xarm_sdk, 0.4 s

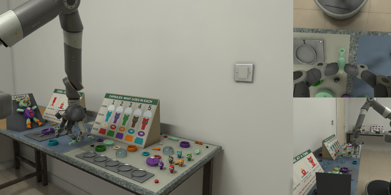R 475 93 59, 0 0 -100, -11 99 0, 10, tips 0 -20 158, 30 116 164, 0 14 160, -30 116 164. Base. Camera -84 -938 441, 71 69 -15, 70 -71 1
arm.set_servo_cartesian([475.2, 93.1, 58.7, -179.8, 0.3, -173.6])
arm.set_gripper_position(59)
arm.move_thumb(0.0, -19.6, 158.1)
arm.move_index(30.3, 115.7, 164.1)
arm.move_middle(0.0, 14.2, 160.2)
arm.move_ring(-30.3, 115.9, 164.2)
base.move(0.0, 0.0, 0.0)

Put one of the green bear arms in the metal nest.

arm.set_servo_cartesian([483.6, 175.1, 63.3, -179.8, 0.2, -160.0])
arm.set_gripper_position(36)
arm.move_thumb(0.0, -17.6, 156.9)
arm.move_index(30.3, 115.9, 163.8)
arm.move_middle(0.0, 12.0, 158.8)
arm.move_ring(-30.3, 116.1, 163.8)
